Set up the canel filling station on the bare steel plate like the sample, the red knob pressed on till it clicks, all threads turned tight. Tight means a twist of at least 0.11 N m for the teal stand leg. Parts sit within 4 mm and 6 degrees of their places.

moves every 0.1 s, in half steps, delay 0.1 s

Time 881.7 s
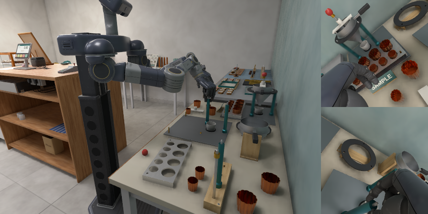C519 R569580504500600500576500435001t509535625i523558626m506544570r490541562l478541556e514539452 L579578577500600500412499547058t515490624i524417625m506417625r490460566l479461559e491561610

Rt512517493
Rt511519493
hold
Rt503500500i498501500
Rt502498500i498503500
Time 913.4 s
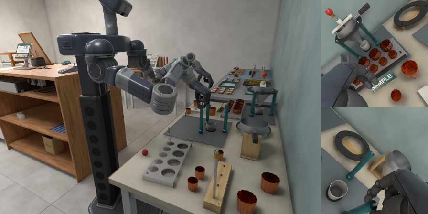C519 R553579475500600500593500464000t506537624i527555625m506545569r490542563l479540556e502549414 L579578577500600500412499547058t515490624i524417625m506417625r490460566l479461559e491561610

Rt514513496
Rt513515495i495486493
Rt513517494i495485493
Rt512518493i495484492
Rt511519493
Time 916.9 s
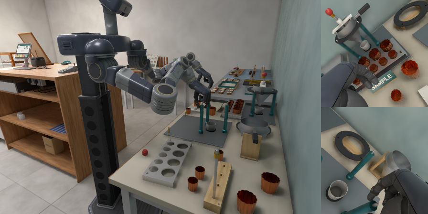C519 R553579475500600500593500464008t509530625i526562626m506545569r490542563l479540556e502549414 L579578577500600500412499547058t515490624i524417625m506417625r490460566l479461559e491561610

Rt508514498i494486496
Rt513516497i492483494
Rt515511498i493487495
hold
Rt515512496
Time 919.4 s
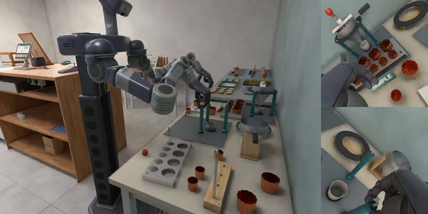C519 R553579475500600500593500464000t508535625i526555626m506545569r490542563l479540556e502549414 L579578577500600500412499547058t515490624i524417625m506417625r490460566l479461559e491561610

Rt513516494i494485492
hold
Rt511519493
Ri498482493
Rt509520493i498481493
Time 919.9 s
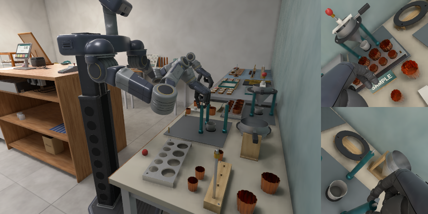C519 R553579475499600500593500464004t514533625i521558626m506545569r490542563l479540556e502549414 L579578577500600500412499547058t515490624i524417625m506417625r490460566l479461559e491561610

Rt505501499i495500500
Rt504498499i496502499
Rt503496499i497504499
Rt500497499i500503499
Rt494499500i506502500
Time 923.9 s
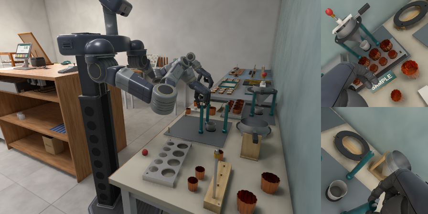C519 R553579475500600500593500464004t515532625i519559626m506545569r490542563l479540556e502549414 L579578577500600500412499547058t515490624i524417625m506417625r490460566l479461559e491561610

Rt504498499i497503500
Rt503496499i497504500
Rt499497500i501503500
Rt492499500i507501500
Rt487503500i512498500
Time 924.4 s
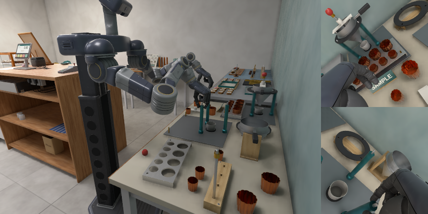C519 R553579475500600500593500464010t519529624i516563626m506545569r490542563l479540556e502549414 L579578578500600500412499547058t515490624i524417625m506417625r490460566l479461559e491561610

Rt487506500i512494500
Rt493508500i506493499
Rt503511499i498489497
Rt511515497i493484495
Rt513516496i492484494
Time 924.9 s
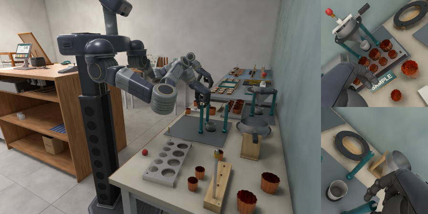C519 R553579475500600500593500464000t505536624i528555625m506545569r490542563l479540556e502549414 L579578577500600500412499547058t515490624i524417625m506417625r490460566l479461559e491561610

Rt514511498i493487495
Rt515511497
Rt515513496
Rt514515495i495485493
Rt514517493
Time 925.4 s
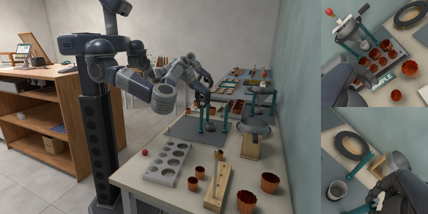C519 R553579475500600500593500464001t509534625i525556626m506545569r490542563l479540556e502549414 L579578577500600500412499547058t515490624i524417625m506417625r490460566l479461559e491561610

Rt513518493i495483492
Rt512519493
Rt510521492
Rt508521492
Rt502499499i499502500
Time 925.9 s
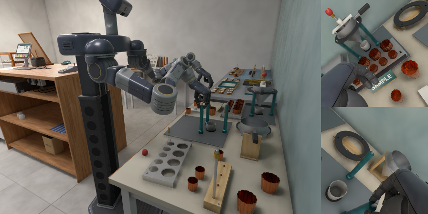C519 R553579475500600500593500464005t517532625i516559626m506545569r490542563l479540556e502549414 L579578577500600500412499547058t515490624i524417625m506417625r490460566l479461559e491561610

Rt501496500i499505500
Rt500496500
Rt495498500i505502500
Rt489501500i511499500
Rt486505500i513496500
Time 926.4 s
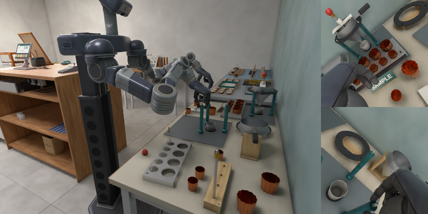C519 R553579475500600500593500464011t518528625i517563626m506545569r490542563l479540556e502549414 L579578577500600500412499547058t515490624i524417625m506417625r490460566l479461559e491561610

Rt490507499i509494499
Rt499510499i501491498
Rt508514498i494486496
Rt513516497i492483494
Rt515511498i494487495
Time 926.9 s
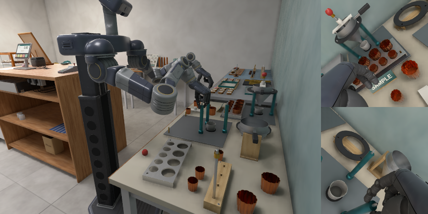C519 R553579475500600500593500464000t506536624i528555625m506545569r490542563l479540556e502549414 L579578577500600500412499547058t515490624i524417625m506417625r490460566l479461559e491561610

Ri493487495
Rt514512496i493486494
Rt513514495i493485493
Rt513516494
Rt513518493i495484492
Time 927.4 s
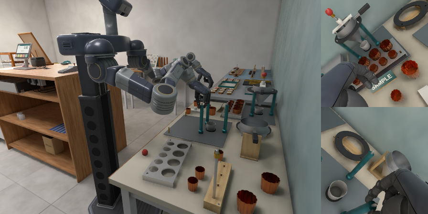C519 R553579475500600500593500464002t509534625i525556626m506545569r490542563l479540556e502549414 L579578577500600500412499547058t515490624i524417625m506417625r490460566l479461559e491561610

Ri497483492
Rt510521492
hold
Rt503500500i497501500
Rt503497500i497504500
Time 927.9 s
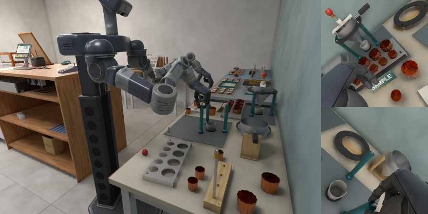C519 R553579475500600500593500464005t517532625i518559626m506545569r490542563l479540556e502549414 L579578577500600500412499547058t515490624i524417625m506417625r490460566l479461559e491561610

Rt503496500i498504500
Rt498497499i502503499
Rt491500500i508500500
Rt486504500i512497500
Rt487506500i511494500
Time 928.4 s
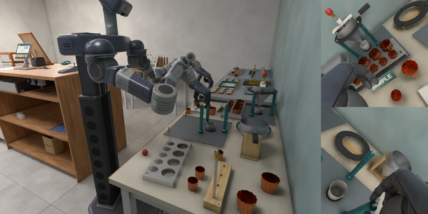C519 R553579475500600500593500464011t515528625i519563625m506545569r490542563l479540556e502549414 L579578577500600500412499547058t515490624i524417625m506417625r490460566l479461559e491561610

Rt495508499i505492499
Rt505512498i497488497
Rt512516497i492484495
Rt516511498
Rt515511498
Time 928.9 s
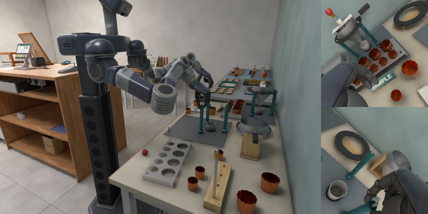C519 R553579475500600500593500464000t506537624i527554625m506545569r490542563l479540556e502549414 L579578577500600500412499547058t515490624i524417625m506417625r490460566l479461559e491561610

Rt514512497i494487494
Rt514514495i494486493
Rt514515494i494485492
Rt513517493
Rt513518493i496483492
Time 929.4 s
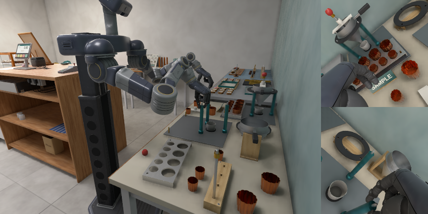C519 R553579475500600500593500464002t510534625i524557626m506545569r490542563l479540556e502549414 L579578577500600500412499547058t515490624i524417625m506417625r490460566l479461559e491561610

Rt512520493i497482493
hold
Rt506501500i495501500
Rt504498500i496502500
Rt503496499i497504499
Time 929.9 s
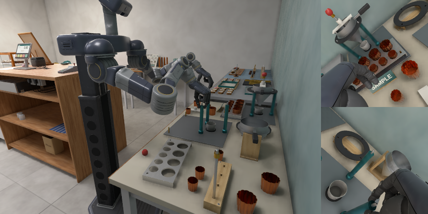C519 R553579475500600500593500464005t517532625i518560626m506545569r490542563l479540556e502549414 L579578577500600500412499547058t515490624i524417625m506417625r490460566l479461559e491561610

Rt500497499i500503499
Rt494499500i506502500
Rt488502500i511499500
Rt486506500i512495500
Rt491507500i508493500
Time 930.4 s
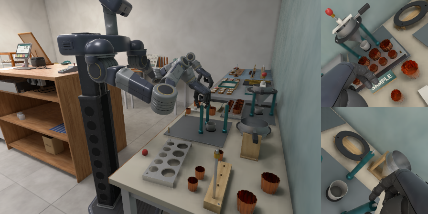C519 R553579475500600500593500464010t513529625i522563626m506545569r490542563l479540556e502549414 L579578577500600500412499547058t515490624i524417625m506417625r490460566l479461559e491561610

Rt501510499i500490498
Rt510515498i494485496
Rt513516496i492483494
Rt515511497i493487495
Rt514511497i493487494
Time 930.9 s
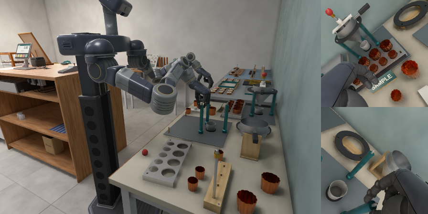C519 R553579475500600500593500463000t507537625i528554625m506545569r490542563l479540556e502549414 L579578577500600500412499547058t515490624i524417625m506417625r490460566l479461559e491561610

Rt514512496i493486493
Rt514515495
Rt513517494i494485493
Rt513518493
Rt513519493
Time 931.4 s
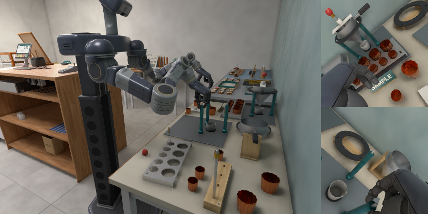C519 R553579475500600500593500464002t510534625i524557626m506545569r490542563l479540556e502549414 L579578577500600500412499547058t515490624i524417625m506417625r490460566l479461559e491561610

Ri498482492
hold
Rt505516494i499485494
Rt503506498i499495498
Rt503497499i499504500
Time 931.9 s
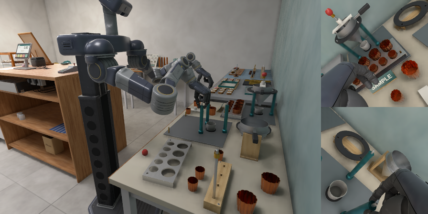C519 R553579475500600500593500464005t517532625i516559626m506545569r490542563l479540556e502549414 L579578577500600500412499547058t515490624i524417625m506417625r490460566l479461559e491561610

Rt502496500i499504500
hold
Rt499498500i501502500
Rt498500500
Rt500501500i499500500
Rt499500500i499500500m500500502
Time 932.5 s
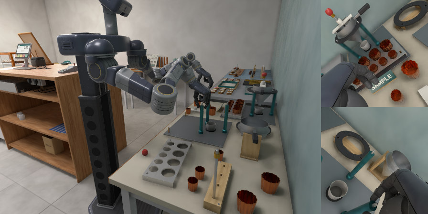C519 R553579475500600500593500464011t518528625i516564626m506545569r490542563l479540556e502549414 L579578577500600500412499547058t515490624i524417625m506417625r490460566l479461559e491561610

Rt497500500i499501500r500500502l500499502
Rt497500500m500500502l500499503
R496500499m500500502
R496504499501500498500r500499501
R496506499
Rm500499501r500499501
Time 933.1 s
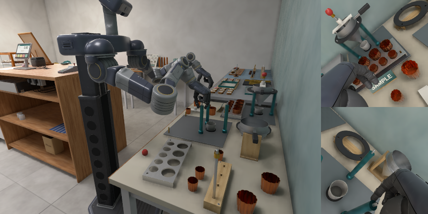C519 R553580475500600500593500464011t515528625i515565626m506545572r490542565l478539559e502550414 L579578577500600500412499547058t515490624i524417625m506417625r490460566l479461559e491561610

Rr500499501
Rm500499501
hold
Rt500506500i501494500
hold
Rt500506500i501493500
Rt500502499i500496499
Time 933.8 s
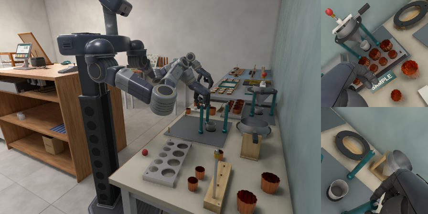C519 R553580475500600500593500464006t515532625i516562626m506543574r490540566l478539559e502550414 L579578577500600500412499547058t515490624i524417625m506417625r490460566l479461559e491561610

Rt500509497i501490496m500500499r500500499l500500499
Rt501515495i502484494m500500497r500500497l501500497
Rt501518494i503481493
Rm500500497r500500497l501501497
Rm500500497r500500497
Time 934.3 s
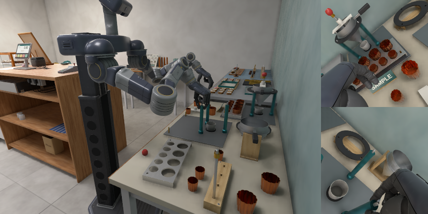C519 R553580475500600500593500464004t515533624i515560626m507544571r490540563l479539557e502550414 L579578577500600500412499547058t515490624i524417625m506417625r490460566l479461559e491561610

Rm500500497l500500498
Rm500500497r500500497l500500498
hold
Rm500500497r500501497l500501498
hold
Rt502517494m500500497r500501498l500501498
hold
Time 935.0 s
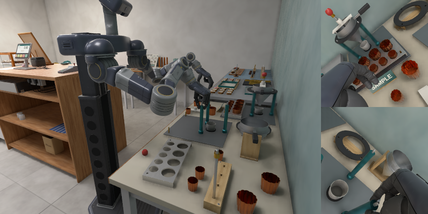C519 R553580475500600500593500464004t515533624i515560626m507544565r490541558l478541553e502550414 L579578577500600500412499547058t515490624i524417625m506417625r490460566l479461559e491561610

hold
Rm500501498r500501499
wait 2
Rt501514496i502487496m500500501r500500501l500500501
Rt500499499i500501499m500499503r500499502
Rt500495500i501505500r500499503l500499502
Rt496496500i504503500m500500503
Rt491500500i509500500m500500502r500500502l501499502
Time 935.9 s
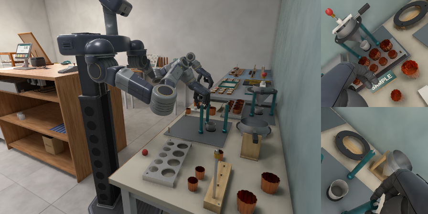C519 R553580475500600500593500464008t515530624i516564626m507544565r490541559l478541553e502550414 L579578577500600500412499547058t515490624i524417625m506417625r490460566l479461559e491561610

Rt488504500i511496500m500500502r500500502
Rt490506500i509495500m500500502l501500502
Rt498508500i502492499
Rt507513499i496487497r500500501l500500501
Rt513516497i493483495m500500501
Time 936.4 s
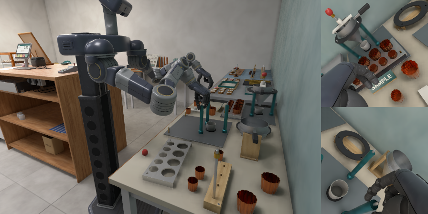C519 R553580475500600500593500464000t503537624i528557625m507544568r491541561l479540555e502550414 L579578577500600500412499547058t515490624i524417625m506417625r490460566l479461559e491561610

Rt515510498i494487496
Rr500500501
Rt514511497i495487494m500500501l500500501
Rt513513496
Rt513515495i495485493
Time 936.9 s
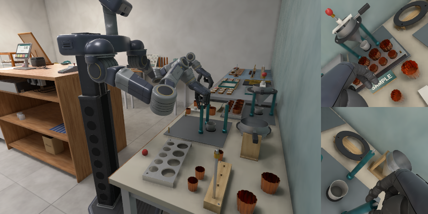C519 R553580475500600500593500464000t508536625i524557626m507544569r491541562l478540556e502550414 L579578577500600500412499547058t515490624i524417625m506417625r490460566l479461559e491561610

Rt513516494i495484493
Rt512517493
hold
hold
R497500500t503500500i498501500
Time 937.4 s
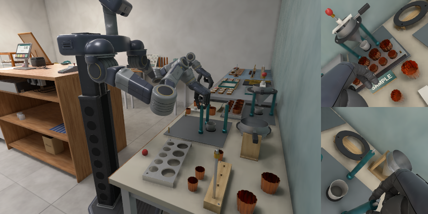C519 R553580475500600500593500464003t513534625i517560626m507544570r491541563l478540557e502550414 L579578577500600500412499547058t515490624i524417625m506417625r490460566l479461559e491561610

Rt503497500i498503500
Rt503495500i498505500
Rt500497499i501503499
Rt493499500i506501500
Rt488503500i511497500
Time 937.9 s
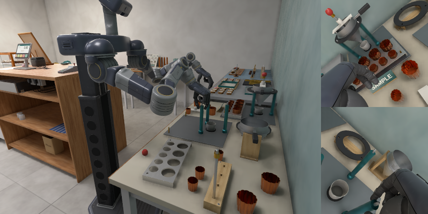C519 R553580476500600500593500464010t515529624i516564626m507544570r491541563l478540557e502550414 L579578577500600500412499547058t515490624i524417625m506417625r490460566l479461559e491561610

R497498497t487506500i511494500
Rt494508499i506493499
Rt503511499i498489498
Rt511515497i493485495
Rt513515497i493483494
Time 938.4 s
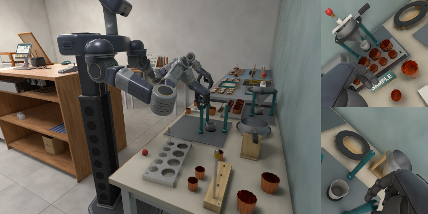C519 R553580476500600500593500464000t504538624i527557626m507544570r491541563l478540557e502550414 L579578577500600500412499547058t515490624i524417625m506417625r490460566l479461559e491561610

Rt514510498i495487495
Rt515510498
Rt515512496
Ri496485493
Rt513515494i495484493
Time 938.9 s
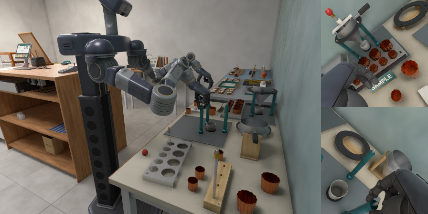C519 R553580475500600500593500464000t508536625i524558626m507544570r491541563l478540557e502550414 L579578577500600500412499547058t515490624i524417625m506417625r490460566l479461559e491561610

Rt512516494
Rt511518493i497482493
hold
hold
Rt502498500i499502500
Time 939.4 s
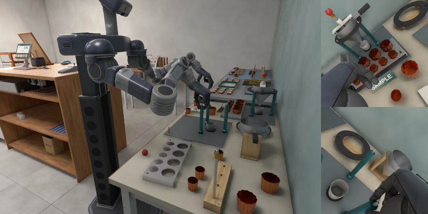C519 R553580475500600500593500464004t515534625i516560626m507544570r491541563l478540557e502550414 L579578577500600500412499547058t515490624i524417625m506417625r490460566l479461559e491561610

Rt501495500i499504500
Rt499496499
Rt495498499i504502499
Rt489501500i509499500
Rt487505500i512496500
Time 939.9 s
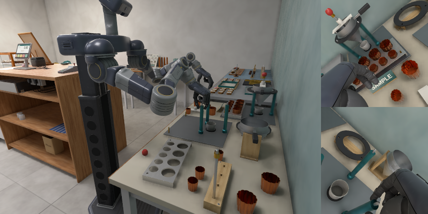C519 R553580476500600500593500464010t513529624i518564626m507544570r491541563l478540557e502550414 L579578577500600500412499547058t515490624i524417625m506417625r490460566l479461559e491561610

Rt491507500i509494500
Rt500510499i502491498
Rt508514498i495486496
Rt513516497i493483494
Rt514510499i494487496
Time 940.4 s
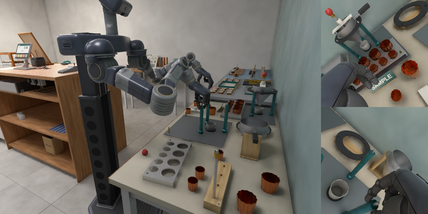C519 R553580475500600500593500464000t505539624i526556625m507544570r491541563l478540557e502550414 L579578577500600500412499547058t515490624i524417625m506417625r490460566l479461559e491561610

Rt515510498
Rt514511497i494487494
Rt512512495i495485493
Rt512514494
Rt511516493
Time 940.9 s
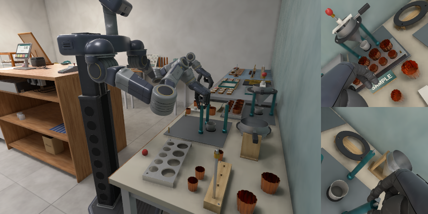C519 R553580475500600500593500464001t511535625i521559626m507544570r491541563l478540557e502550414 L579578577500600500412499547058t515490624i524417625m506417625r490460566l479461559e491561610

Rt509518493i498483493
Rt508519493i498482493
Ri500481493
Rt501499500i500501500
Rt500496500i500503500
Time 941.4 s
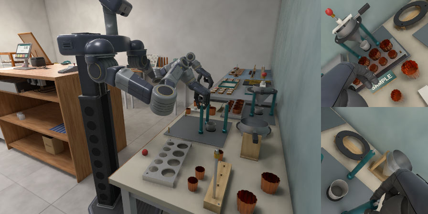C519 R553580475500600500593500464004t517534625i516561626m507544570r491541563l478540557e502550414 L579578577500600500412499547058t515490624i524417625m506417625r490460566l479461559e491561610

Rt500495499i499504499
Rt497497499i502502499
Rt491500500i507500500
Rt487504500i511497500
Rt488506500i511494500
